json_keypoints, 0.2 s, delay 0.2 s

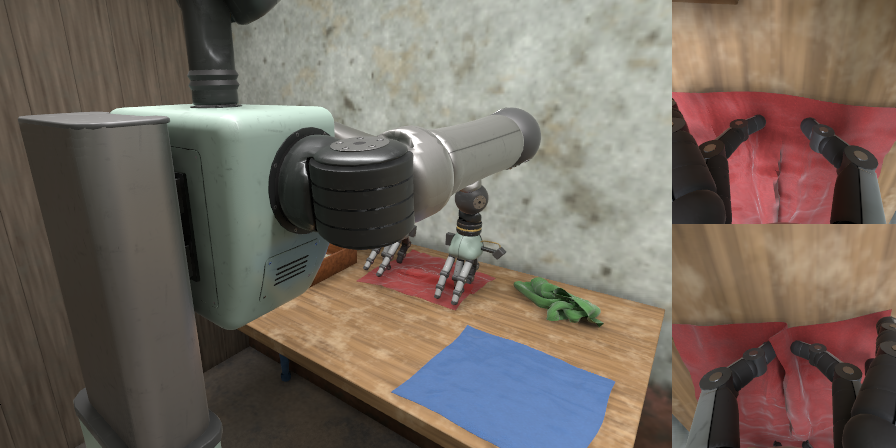R 654 -123 16, 2 1 -100, -100 5 -2, 13, tips 0 -16 143, 23 93 137, 0 14 145, -23 93 137. L 667 97 19, 3 13 -99, 100 -5 2, 36, tips 0 27 145, 23 -102 130, 0 -27 147, -23 -103 129. Base. Camera -295 -513 520, 72 62 -32, 65 -76 -2
{"right": {"points": [651.9, -123.8, 136.4, 670.7, -123.8, 16.8, 638.1, -122.2, 16.1], "thumb": [0.0, -15.9, 143.3], "index": [23.0, 93.2, 136.6], "middle": [0.0, 14.4, 144.8], "ring": [-23.0, 92.9, 136.6]}, "left": {"points": [663.9, 82.4, 138.3, 695.4, 96.0, 20.0, 639.2, 98.9, 18.7], "thumb": [0.0, 26.9, 144.9], "index": [23.0, -102.3, 129.5], "middle": [0.0, -27.1, 146.8], "ring": [-23.0, -102.5, 129.3]}, "base": [0.0, 0.0, 0.000]}

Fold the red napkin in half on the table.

{"right": {"points": [652.0, -123.8, 134.6, 677.5, -124.2, 15.0, 630.8, -121.9, 14.2], "thumb": [0.0, -22.5, 145.4], "index": [23.0, 102.3, 129.5], "middle": [0.0, 21.1, 146.8], "ring": [-23.0, 102.1, 129.5]}, "left": {"points": [661.6, 83.0, 149.1, 705.2, 95.0, 31.4, 628.2, 99.0, 28.6], "thumb": [0.0, 39.5, 144.9], "index": [23.0, -102.6, 129.3], "middle": [0.0, -37.8, 146.3], "ring": [-23.0, -102.9, 129.1]}}
